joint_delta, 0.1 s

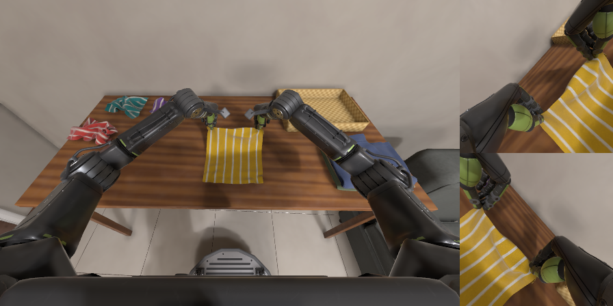R joints 56 29 -54 90 37 -71 32, 605 -117 882, 8 0 -100, 96 27 8, 0, tips 14 43 124, 21 49 125, 3 50 127, -13 46 122, -28 49 109. L joints 60 24 -59 87 35 -70 36, 609 71 886, 9 -1 -100, -95 29 -9, 0, tips 15 -37 125, 20 -52 126, 3 -50 126, -13 -47 122, -28 -49 109. Torso joints 391. Base. Head 0 52. Camera 99 0 1353, 61 0 -79, 0 -100 0

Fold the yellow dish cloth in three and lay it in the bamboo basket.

R500472494429485538490500t503517493i499490496m501494496r500500500l500501500 L505475484429488539503500t502479492i500512495m501506497r500500500l500500500 B500500500 E501500
